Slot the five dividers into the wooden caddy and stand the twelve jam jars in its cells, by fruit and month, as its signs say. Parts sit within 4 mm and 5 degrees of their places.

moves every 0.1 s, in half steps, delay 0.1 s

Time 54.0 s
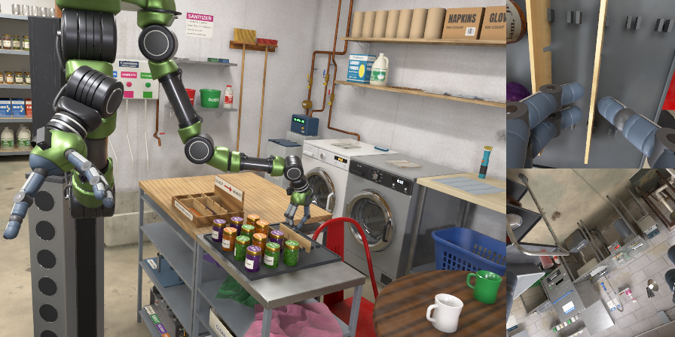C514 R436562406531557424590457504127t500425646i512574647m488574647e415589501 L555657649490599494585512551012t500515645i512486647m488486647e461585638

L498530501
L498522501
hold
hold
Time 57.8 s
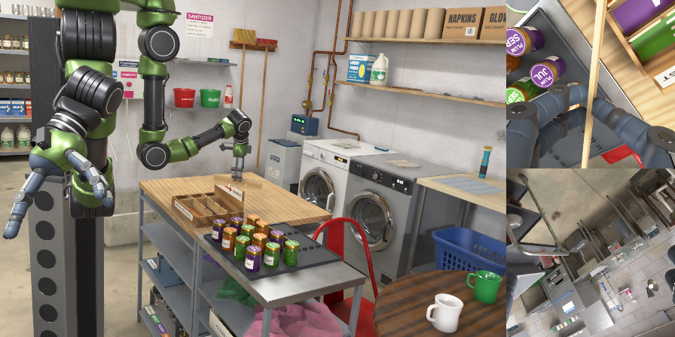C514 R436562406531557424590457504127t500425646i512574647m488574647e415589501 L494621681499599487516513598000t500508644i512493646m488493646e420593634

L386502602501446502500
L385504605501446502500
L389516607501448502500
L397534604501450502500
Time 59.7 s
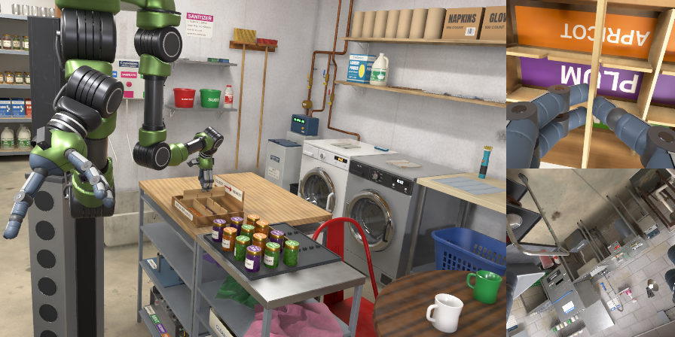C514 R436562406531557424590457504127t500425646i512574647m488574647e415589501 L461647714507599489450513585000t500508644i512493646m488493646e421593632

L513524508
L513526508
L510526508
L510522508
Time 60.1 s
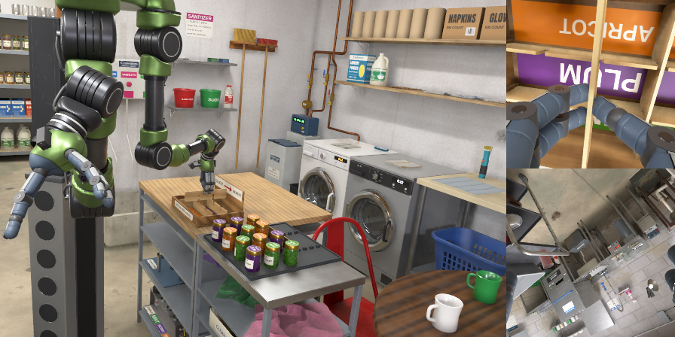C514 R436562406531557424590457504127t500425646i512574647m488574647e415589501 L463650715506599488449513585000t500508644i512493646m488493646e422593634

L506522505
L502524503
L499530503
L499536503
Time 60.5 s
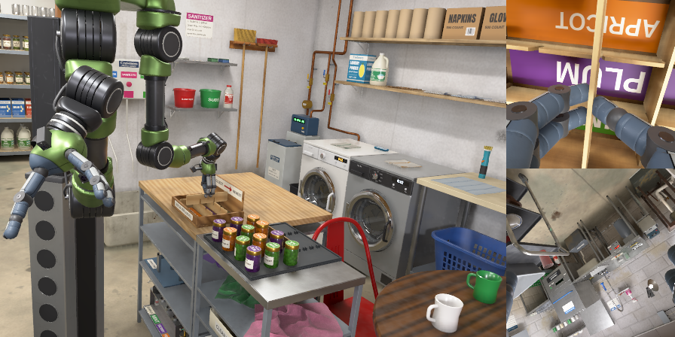C514 R436562406531557424590457504127t500425646i512574647m488574647e415589501 L464654715506599488449513585000t500508644i512493646m488493646e423593636

L498540501
L498540501
L498534501
L498528501
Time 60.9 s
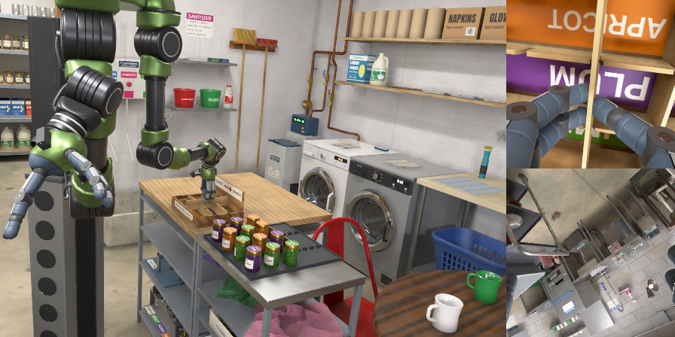C514 R436562406531557424590457504127t500425646i512574647m488574647e415589501 L464659715506599488449513585000t500508644i512493646m488493646e423593636

hold
hold
hold
hold
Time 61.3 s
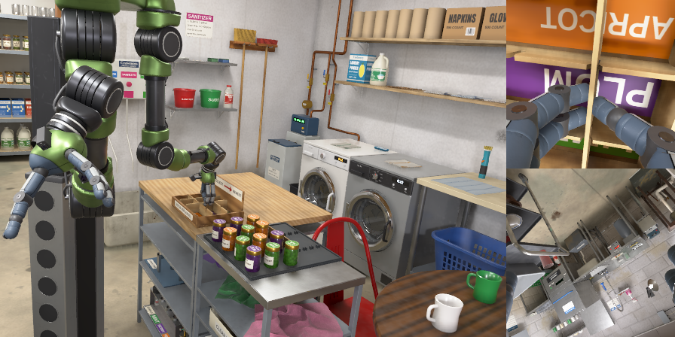C514 R436562406531557424590457504127t500425646i512574647m488574647e415589501 L464663715506599488450513585000t500508644i512493646m488493646e423593636

Lt500486493i500513494m500513494
Lt500495498i500505498m500504498
Lt500501500i500499500m500499500
Lt500502500i500498500m500498500
Lt500503500i500497500m500497500
Lt500503500i500497500m500497500
Lt500503500i500497500m500497500
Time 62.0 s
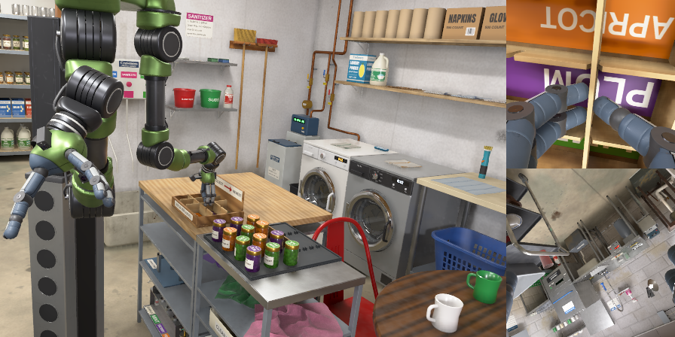C514 R436562406531557424590457504127t500425646i512574647m488574647e415589501 L464663715506599488450513585004t500511645i512490646m488490646e423593636

Li500497500m500497500
Lt500502500
Li500498500m500498500
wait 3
L498482501t500501500
L500462500
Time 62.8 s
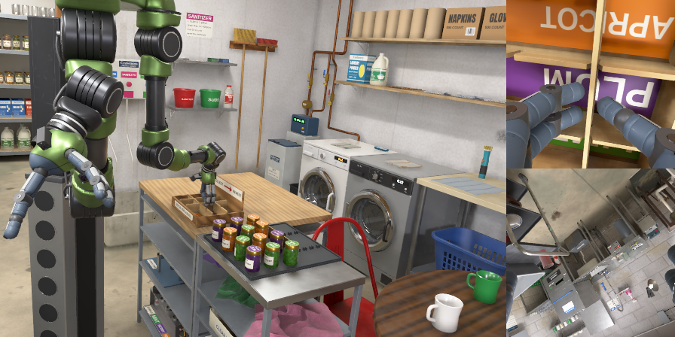C514 R436562406531557424590457504127t500425646i512574647m488574647e415589501 L464663715506599488450513585011t500514645i512486646m488486646e423593636

L509434492500508500500
L521416478500518500500
L544414455500532500500
L567420435500540500500
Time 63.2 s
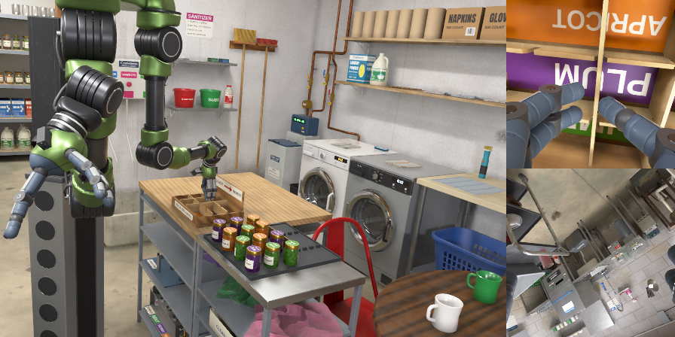C514 R436562406531557424590457504127t500425646i512574647m488574647e415589501 L466655714506599488452513587012t500515645i512486646m488486646e422593635

L583440419500546500500
L590454412499550498500
L590470412499550498500
L587480414499550498500
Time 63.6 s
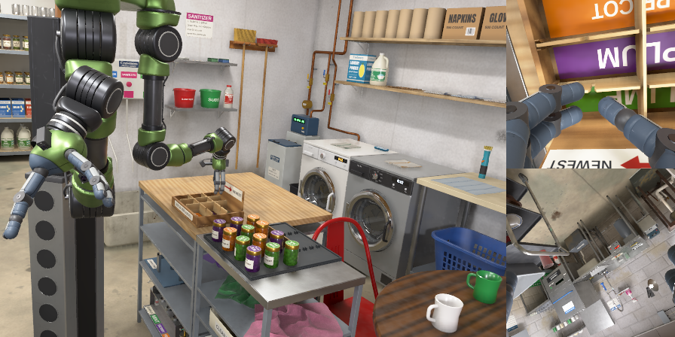C514 R436562406530557424590457504127t500425646i512574647m488574647e415589501 L477644703502599488474512596012t500515645i512486646m488486646e420593633

L585486418499550498500
L581490420499552498500
L580494422499552498500
L580496422499550498500
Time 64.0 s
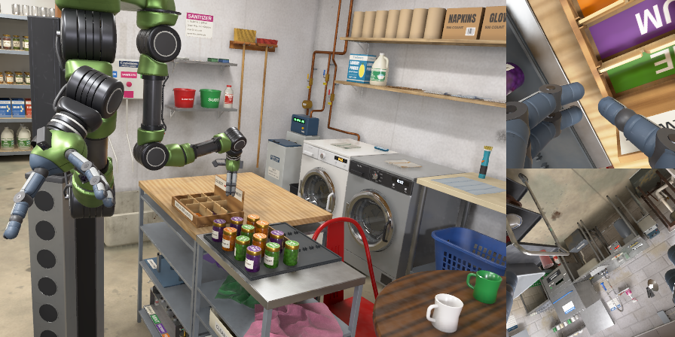C514 R436562406530557424590457504127t500425646i512574647m488574647e415589501 L492641690499599488502512599012t500515645i512486646m488486646e419593634

L580498422499550498500
L581498423499550498500
L579500424499550498500
L581502423499550498500
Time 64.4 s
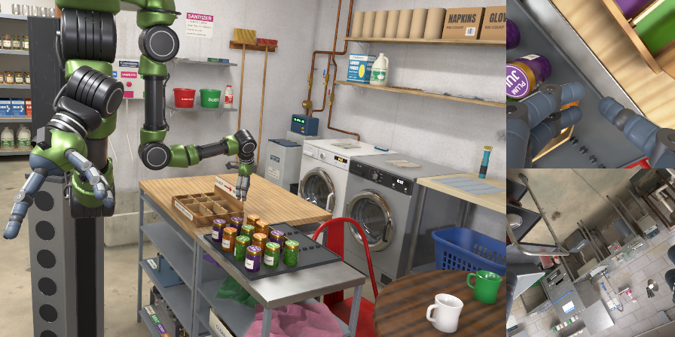C514 R436562406530557424590457504127t500425646i512574647m488574647e415589501 L505640677496599489529512595012t500515645i512486646m488486646e422593636

L581506420499550498500
L583508419499550498500
L585512415499550498500
L588518413499550498500
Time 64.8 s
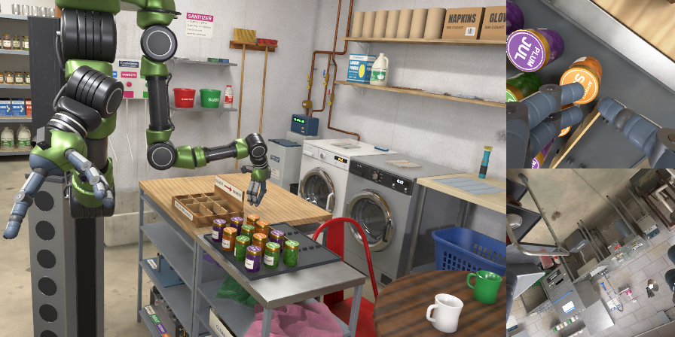C514 R436562406531557424590457504127t500425646i512574647m488574647e415589501 L518641665493599490554512583012t500515645i512486646m488486646e429593637

L592528411499550498500
L592540411499548498500
L578550423499542498500
L559558441499534498500
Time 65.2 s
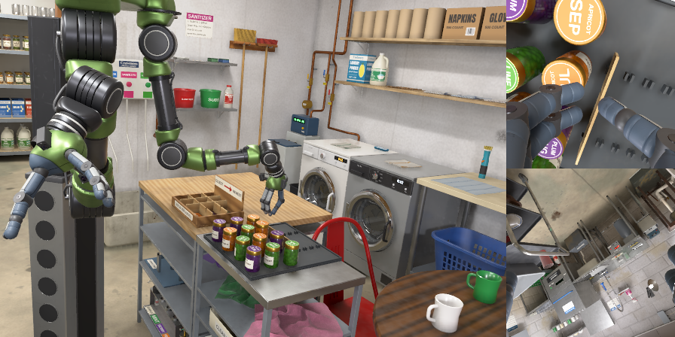C514 R436562406531557424590457504127t500425646i512574647m488574647e415589501 L533645651490599493575512565012t500515645i512486646m488486646e439592637

L534552465499522498500
L516540482499514498500
L505524494
hold
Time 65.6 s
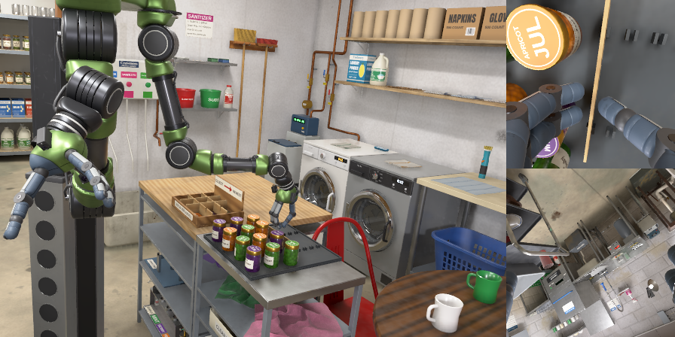C514 R436562406531557424590457504127t500425646i512574647m488574647e415589501 L541654643489599494584512552012t500515645i512486646m488486646e446591636

hold
hold
hold
L498512501
L498524501
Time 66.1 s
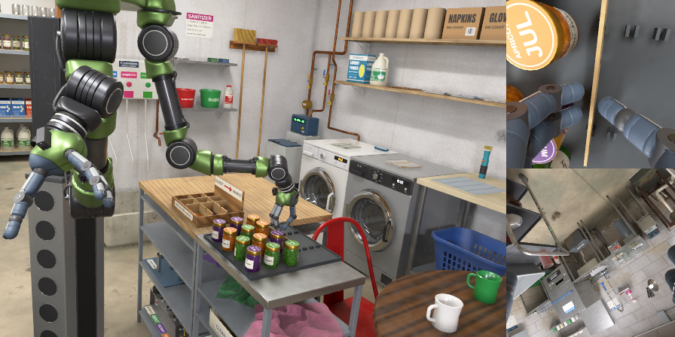C514 R436562406531557424590457504127t500425646i512574647m488574647e415589501 L541655642490599494585512551012t500515645i512486646m488486646e446590636

L497534502
L497536502
L499530503
L499522503
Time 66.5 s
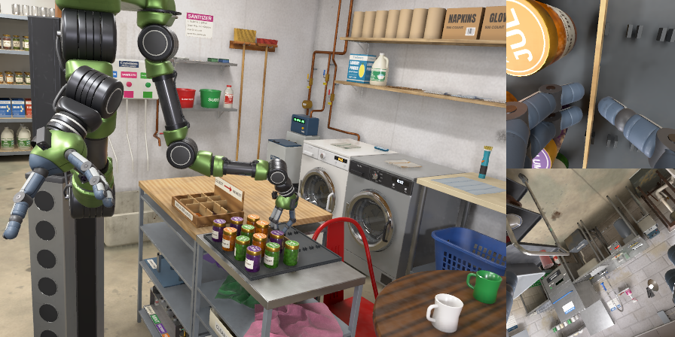C514 R436562406531557424590457504127t500425646i512574647m488574647e415589501 L541660642489599494585512551012t500515645i512486646m488486646e446590636

hold
hold
hold
Lt500497500i500504500m500503500
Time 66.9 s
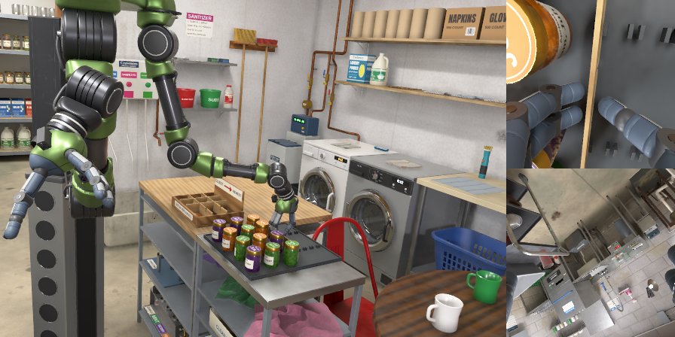C514 R436562406531557424590457504127t500425646i512574647m488574647e415589501 L541663643490599494585512551012t500515645i512486646m488486646e447590636

Lm500504500
Lt500497500i500505500m500504500
Lt500496500i500505500m500504500
Li500505500m500504500
Lt500496500i500505500m500504500
